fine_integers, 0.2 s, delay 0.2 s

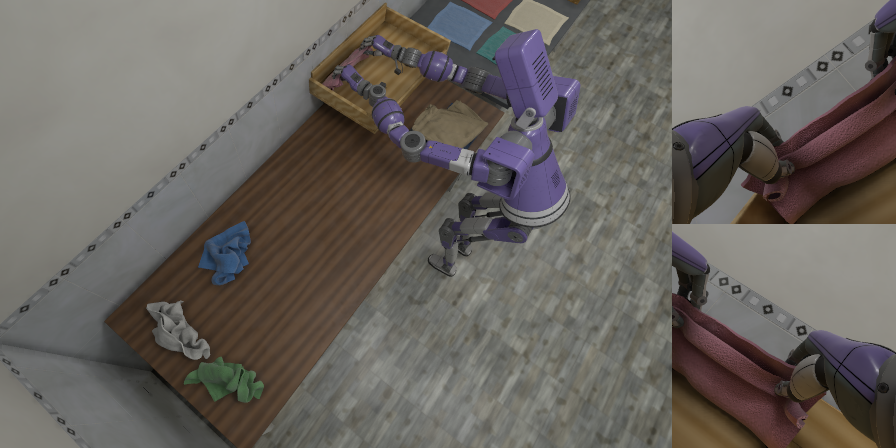R 846 -74 250, 76 17 -63, 62 14 78, 3, tips 15 43 124, 21 62 126, 4 59 127, -12 51 120. L 842 110 250, 77 -2 -64, -64 2 -77, 3, tips 16 -38 124, 21 -56 127, 4 -57 125, -13 -53 121. Base. Camera 54 1150 1583, 24 -33 -91, -78 -63 2
84577,-7399,25034,15173,19072,9052,296,1538,4254,12437,2120,6183,12614,413,5916,12658,-1233,5068,12008,84181,11040,25030,-16715,17284,-8143,324,1553,-3831,12392,2057,-5647,12704,442,-5662,12504,-1277,-5305,12112,0,0,0

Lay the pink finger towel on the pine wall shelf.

82472,-7453,22964,15633,19629,8382,0,1930,7348,10799,1999,4179,11725,468,4669,12053,-1178,4966,11934,82134,11202,23005,-17202,17830,-7504,0,1939,-6810,10941,1958,-3364,11695,493,-4884,12095,-1171,-5024,12014,-9,-13,-3
